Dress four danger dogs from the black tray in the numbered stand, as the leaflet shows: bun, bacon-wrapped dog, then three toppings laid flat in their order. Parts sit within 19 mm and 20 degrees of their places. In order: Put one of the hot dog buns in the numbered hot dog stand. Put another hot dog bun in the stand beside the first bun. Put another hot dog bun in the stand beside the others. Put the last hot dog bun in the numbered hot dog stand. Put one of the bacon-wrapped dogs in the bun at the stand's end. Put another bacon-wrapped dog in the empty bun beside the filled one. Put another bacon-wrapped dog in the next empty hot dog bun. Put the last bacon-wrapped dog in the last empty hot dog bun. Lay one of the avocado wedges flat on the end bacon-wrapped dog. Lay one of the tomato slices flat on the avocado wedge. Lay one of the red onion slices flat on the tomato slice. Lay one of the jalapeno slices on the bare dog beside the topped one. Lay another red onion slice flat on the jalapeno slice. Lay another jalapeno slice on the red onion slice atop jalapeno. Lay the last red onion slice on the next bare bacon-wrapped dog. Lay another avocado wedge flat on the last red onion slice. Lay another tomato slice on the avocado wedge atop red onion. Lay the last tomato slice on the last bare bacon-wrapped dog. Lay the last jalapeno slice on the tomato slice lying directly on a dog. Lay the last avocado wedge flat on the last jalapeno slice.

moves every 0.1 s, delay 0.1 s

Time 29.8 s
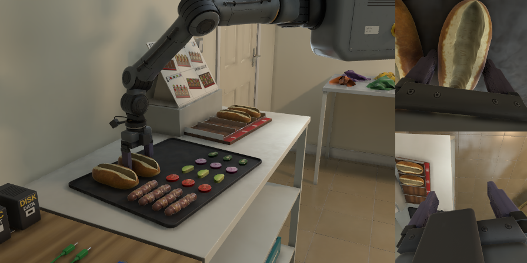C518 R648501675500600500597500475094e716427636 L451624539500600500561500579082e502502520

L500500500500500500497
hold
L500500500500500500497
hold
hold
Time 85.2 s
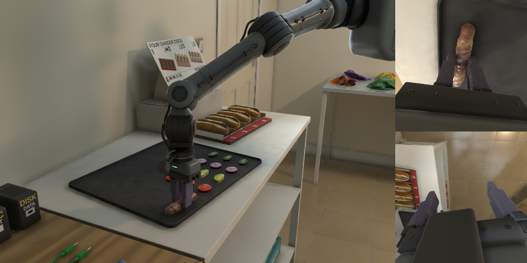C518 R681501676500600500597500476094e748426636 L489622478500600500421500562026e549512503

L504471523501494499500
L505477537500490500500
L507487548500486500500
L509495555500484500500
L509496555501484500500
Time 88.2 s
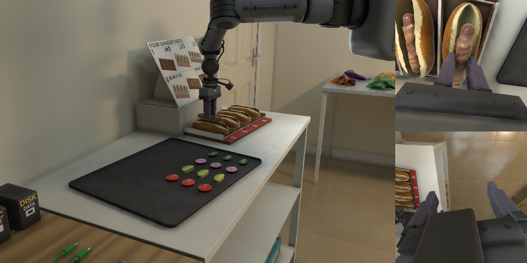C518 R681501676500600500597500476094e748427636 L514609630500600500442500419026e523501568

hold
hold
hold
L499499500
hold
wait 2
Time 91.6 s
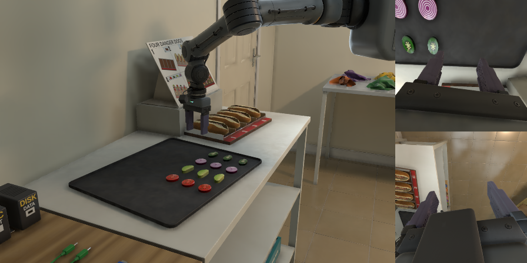C518 R681501676500600500597500476094e749427636 L499608579500600500432500574062e533503524

L490501461500539500500e512495481
L490501463500539500500e511496483
L490501462500539500500
L490501462500540501500
L489503463501540505500
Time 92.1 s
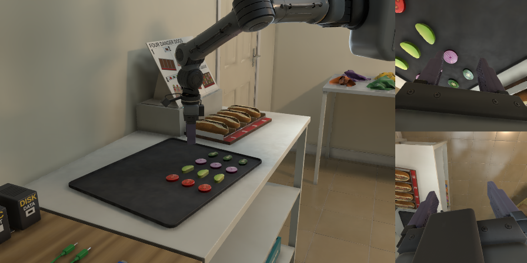C518 R681501676500600500597500476094e748427636 L493608556500600500507500600062e539497513

L489504465502538508500e516489480
L492508472502534506500e510493488
L495511482501529502500e501496499
L498507492500517500500
L500502498500505500500
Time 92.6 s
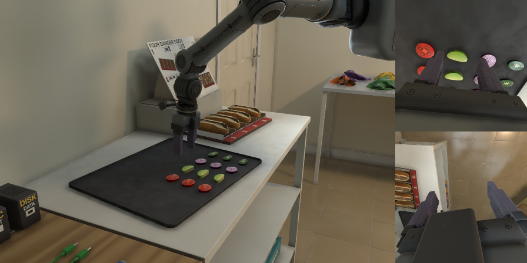C518 R681501676500600500597500476094e749427636 L489612541493600505562500578062e543494509

hold
hold
L503509498497500497500
L507520495495500494500
L507526495496500495500
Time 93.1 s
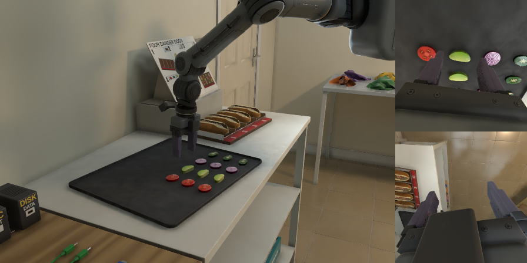C518 R681501676500600500597500476094e748427636 L490615540497600503566500575062e540495513

L506527495499500498497
L504523497500500500496
L501518499e495509507
L500510501e498508502
L500503500500500500497e499502501
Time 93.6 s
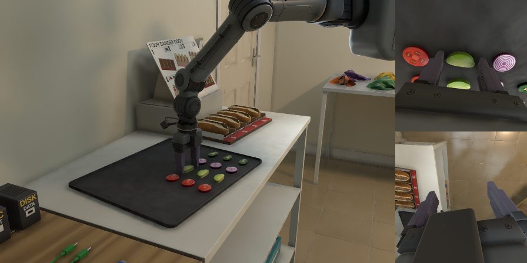C518 R681501676500600500597500476094e748427636 L492627539500600500566500575058e536500518

Le499500500
L499499500500500500497
hold
L501500500500500500497
hold
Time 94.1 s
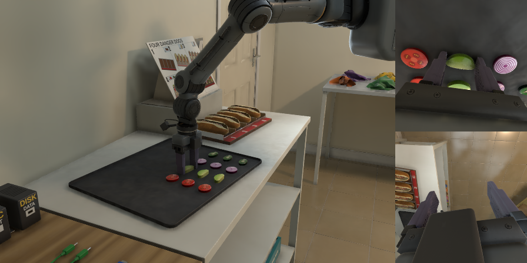C518 R681501676500600500597500476094e748427636 L492627538500600500566500575052e536500518

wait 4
L500501500
L501501500
hold
hold
L500493500
L501483501
L504473508499500500500
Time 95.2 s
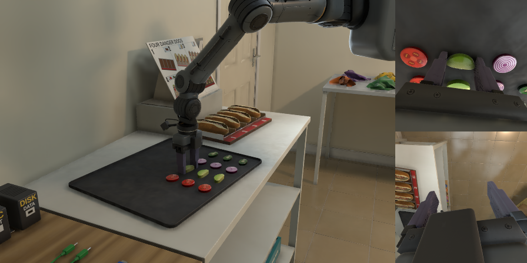C518 R681501676500600500597500476094e748427636 L492625539500600500566500575050e537498516

L509469518
L516475532500499500500
L521484542e501501499
L524490548500499499500
L524492550
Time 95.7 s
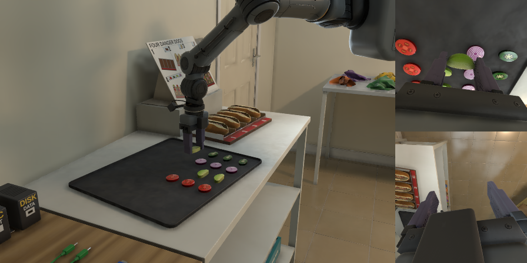C518 R681501676500600500597500476094e748427636 L499613551499600500565500576050e540495513

L524493549500499500500
L524493548500499500500
L524493548
L524493549500499499500
L524494548
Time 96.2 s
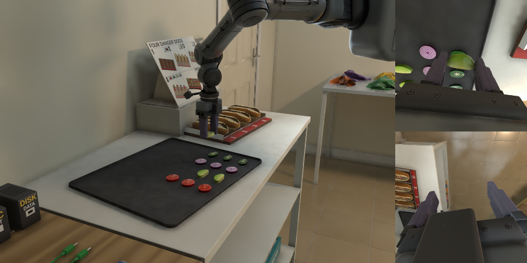C518 R681501676500600500597500476094e748427636 L513609581500600500564500577050e532498525

L524496548500499500500
L524498549500499500500
L524499549500499500500
L524500548500499500500
L524500548
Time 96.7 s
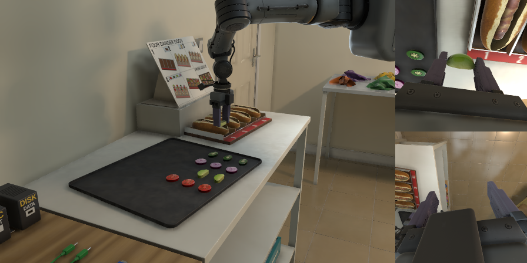C518 R681501676500600500597500476094e748427636 L527607607500600500562500578050e525503546

L524500548500499500500e493506549
L524500549e496503551
L524500549500499500500
L524500548
L524500548501499500500
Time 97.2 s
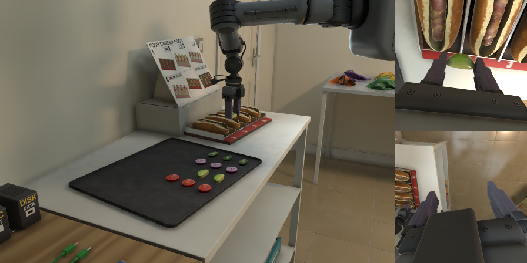C518 R681501676500600500597500476094e748427636 L540607634500600499561501580050e524506574

L524500549501499500500
L524500548500499500500
L524500549500499500500
L524500548e520502548
L524499548500499500500
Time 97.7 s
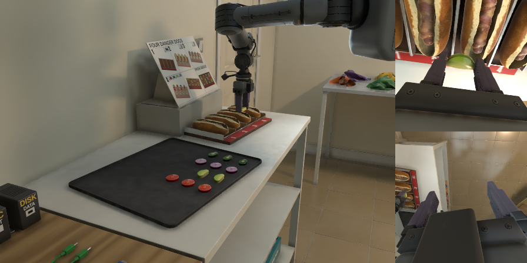C518 R681501676500600500597500476094e748427636 L552607658500600500559500581050e530508595

L522499546
L521501542500499500500
L517503533
L512504523501499500500
L505503511
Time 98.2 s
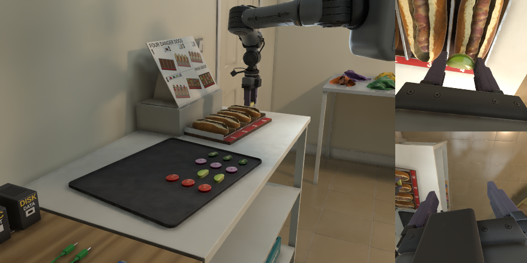C518 R681501676500600500597500476094e748427636 L565608683500600499558500582050e545511619

hold
hold
hold
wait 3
L499499500
hold
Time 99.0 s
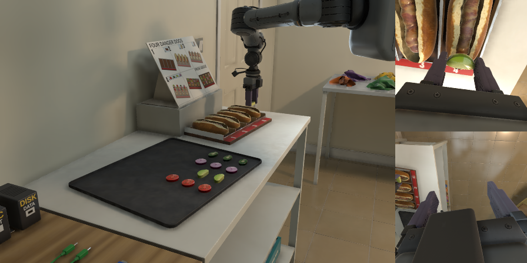C518 R681501676500600500597500476094e748427636 L565608684500600500557500582050e545511620

hold
hold
L500509501
L501516501500500500513
L501512500
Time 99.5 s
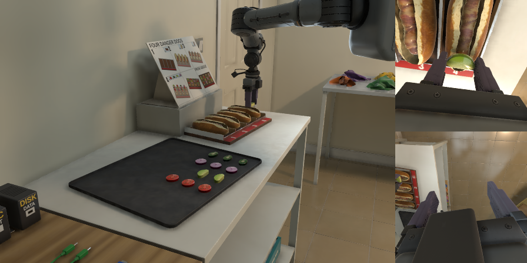C518 R681501676500600500597500476094e748427636 L565611684500600500557500582050e546511620

hold
hold
hold
hold
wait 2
L500493500
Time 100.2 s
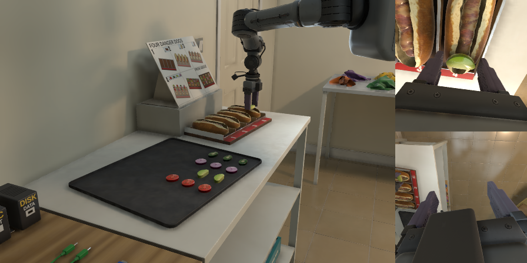C518 R681501676500600500597500476094e748427636 L565613684500600500557500582063e546513620

L499487497499500500491
L492486485
L484490469500501500500
L477495457
L474498453500501500500e472493457
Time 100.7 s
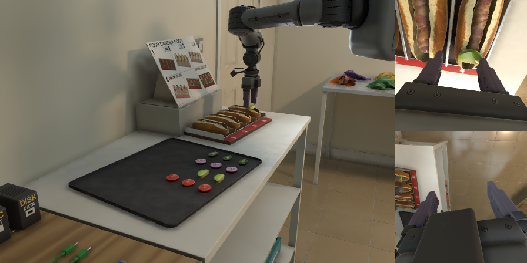C518 R681501676500600500597500476094e748427636 L560607675500600500558500582062e537509609

L474500452e475493455
L474500452499501500500e479494455
L474501451499502500500
L474500451
L473501451500501500500
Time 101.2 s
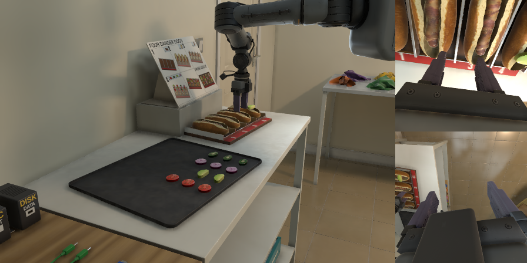C518 R681501676500600500597500476094e749427636 L546607649500600500560501580054e525506583

L473500451
L474500452500501500500
L474500452
L474500452500501500500
L474500451
